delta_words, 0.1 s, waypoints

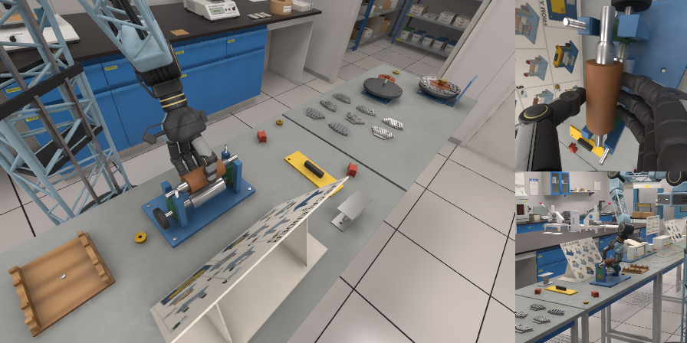R -98 487 455, 36 86 -36, -61 51 61, 43, tips 0 -33 175, 30 34 178, 0 34 178, -30 33 178. Camera 626, 7 71 70, 100 -9 0

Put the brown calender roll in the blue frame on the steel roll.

R left 1 down 15 away 1 tipaway 0 close 14t500521493i500486497m500487497r500487497
